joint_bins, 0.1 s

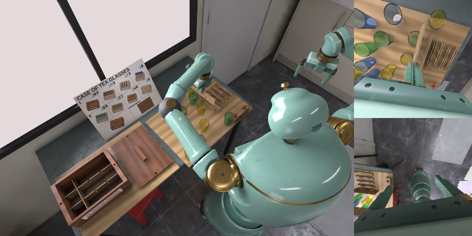R joints 143 78 -102 122 -122 145 -142, 341 -361 316, 1 1 -100, -74 -67 -1, 110. L joints 108 18 -94 76 133 -109 115, 557 83 188, 1 -1 -100, 38 -93 1, 2. Torso joints 304. Base. Camera -73 417 1066, 50 -14 -85, -35 -94 -5

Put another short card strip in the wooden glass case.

128 128 128 128 128 128 128 255 130 143 126 143 127 128 130 0 128 128 128 128
